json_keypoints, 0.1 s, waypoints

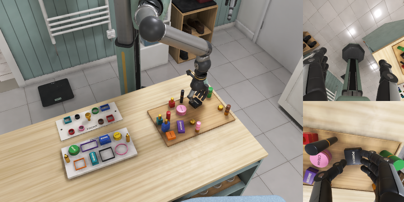R 387 -434 57, 0 -1 -100, 63 78 0, 34, tips 0 -26 145, 23 25 147, 0 25 147, -23 25 147. L 484 29 315, 0 0 -100, 0 -100 0, 126, tips 0 76 145, 23 -74 147, 0 -74 147, -23 -74 147. Base. Camera 378 -1433 1122, -15 65 -75, 97 23 0
{"right": {"points": [386.6, -432.9, 176.9, 369.7, -454.6, 57.0, 403.6, -412.7, 56.7], "thumb": [0.0, -26.3, 144.9], "index": [23.0, 25.3, 146.7], "middle": [0.0, 25.3, 146.5], "ring": [-23.0, 25.4, 146.7]}, "left": {"points": [484.4, 28.7, 435.3, 484.2, -44.1, 315.1, 484.2, 102.0, 315.5], "thumb": [0.0, 75.8, 144.9], "index": [23.0, -74.1, 146.5], "middle": [0.0, -74.1, 146.5], "ring": [-23.0, -74.1, 146.5]}, "base": [0.0, 0.0, 0.000]}

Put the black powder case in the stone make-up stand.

{"right": {"points": [387.1, -433.2, 173.8, 362.4, -464.7, 54.0, 411.5, -402.9, 53.6], "thumb": [0.0, -39.9, 145.1], "index": [23.0, 38.2, 146.7], "middle": [0.0, 38.5, 146.6], "ring": [-23.0, 38.0, 146.8]}, "left": {"points": [484.7, 28.7, 434.9, 484.5, -44.2, 314.9, 484.5, 101.9, 315.0]}, "base": [0.1, -0.1, 0.001]}
